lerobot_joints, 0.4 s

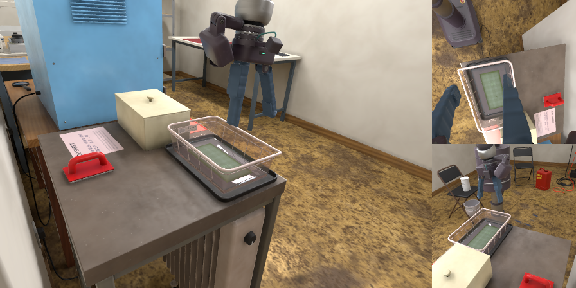R joints -21 19 -5 17 18 18 21, 542 322 200, -7 15 -99, 5 99 14, 111. Torso joints 370. Camera 116 747 439, 67 -59 -46, -63 -78 8
{"j1.pos": -21.3, "j2.pos": 19.2, "j3.pos": -4.8, "j4.pos": 17.3, "j5.pos": 18.1, "j6.pos": 17.9, "j7.pos": 21.3, "grip.pos": 96, "t1.pos": 369.8}

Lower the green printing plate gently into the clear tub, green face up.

{"done": true}
